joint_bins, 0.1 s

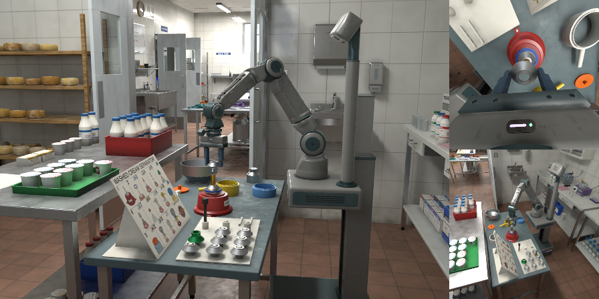R joints 5 27 41 105 -21 56 -22, 488 215 212, 0 0 -100, 92 -39 0, 57. Torso joints 467. Base. Camera 229 2030 609, 11 -98 -18, -99 -12 0

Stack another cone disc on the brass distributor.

128 130 127 129 127 125 128 121 128 128 128 128
